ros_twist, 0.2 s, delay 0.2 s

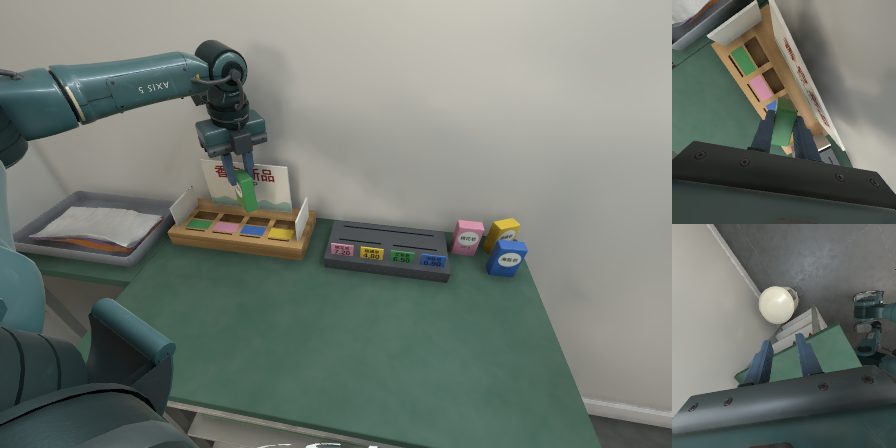R 445 -263 184, 20 -8 -98, -98 3 -20, 32. L 473 479 160, 5 12 -99, 92 -39 0, 26. Base. Head 30 40. Camera 103 42 485, 66 38 -64, 50 -87 0

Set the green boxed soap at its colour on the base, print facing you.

right_twist: {linear: {x: 0.000, y: 0.000, z: 0.000}, angular: {x: 0.00, y: 0.00, z: 0.00}}
right_gripper: {position: 0.032}
left_twist: {linear: {x: -0.030, y: 0.101, z: -0.016}, angular: {x: 0.01, y: -0.04, z: 0.67}}
left_gripper: {position: 0.022}
cmd_vel: {linear: {x: 0.000, y: 0.000}, angular: {z: 0.00}}
head: {pan: 0.00, tilt: 0.00}
